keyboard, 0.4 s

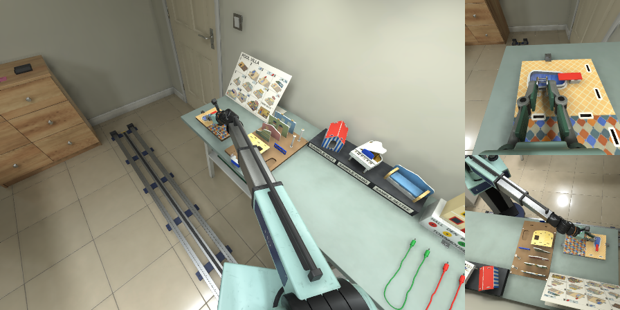R -138 758 942, -55 51 66, 76 -1 65, 19. Base. Camera 789, 0 77 64, 100 0 0

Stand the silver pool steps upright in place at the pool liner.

> d1 f10 x19
